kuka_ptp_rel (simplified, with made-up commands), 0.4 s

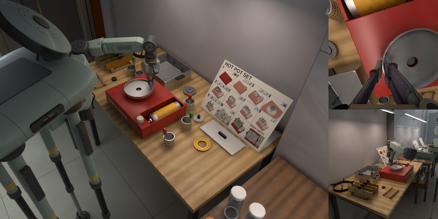R joints -48 102 79 109 75 96 61, 680 -65 129, -1 0 -100, -83 56 1, 5. Torso joints 608. Base. Camera -312 -804 1080, 61 40 -68, 55 -83 0

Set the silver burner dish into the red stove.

PTP_REL {A1 -0.06, A2 -1.07, A3 1.68, A4 0.77, A5 1.49, A6 -1.11, A7 -0.21}
GRIP(0.3)
SET_base({forward 0.4, left 0.2, turn_left 0.00})
